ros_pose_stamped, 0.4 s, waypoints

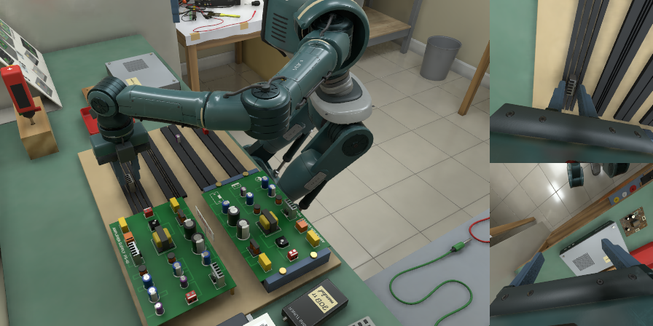R 401 -229 208, 0 0 -100, 0 100 0, 110. L 533 367 58, 1 0 -100, -93 -37 -1, 24. Base. Camera 371 1035 656, -12 -74 -66, -99 15 0
right_pose: {position: {x: 0.4006, y: -0.2290, z: 0.2079}, orientation: {x: 0.000, y: -1.000, z: 0.000, w: 0.000}}
right_gripper: {position: 0.1100}
left_pose: {position: {x: 0.5331, y: 0.3665, z: 0.0579}, orientation: {x: -0.827, y: 0.563, z: -0.006, w: 0.002}}
left_gripper: {position: 0.0241}
base: {forward: 0.0000, left: 0.0000, turn_left: 0.000}

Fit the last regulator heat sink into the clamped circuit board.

left_pose: {position: {x: 0.5332, y: 0.3668, z: 0.0496}, orientation: {x: -0.829, y: 0.560, z: -0.006, w: 0.002}}
